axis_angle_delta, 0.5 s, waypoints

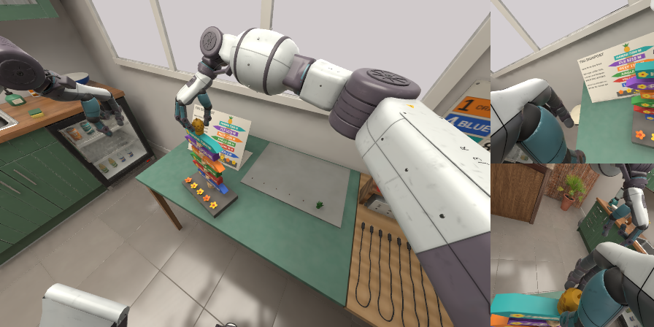R 615 306 419, -1 -2 -100, -60 80 -1, 36, tips 21 29 153, 34 84 155, 9 88 155. L 510 569 438, 0 0 -100, -98 -18 0, 26, tips 22 -26 153, 22 -90 155, 9 -55 93. Base. Head 12 46. Camera 131 18 752, 68 15 -71, 22 -98 0

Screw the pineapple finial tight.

right position: -0.2 0.1 0.0; rotation: 0.00 -0.02 -1.00 38.2; gripper: 2.0; thumb: 0.2 1.2 -0.3; index: -0.1 -0.7 -0.2; middle: 0.0 -0.8 -0.2
left position: 0.0 0.0 0.0; gripper: 2.6; thumb: 0.0 0.0 0.0; index: 0.0 0.0 0.0; middle: 0.0 0.0 0.0
base: 0.0 0.0 0.0
head: -0.1 0.0
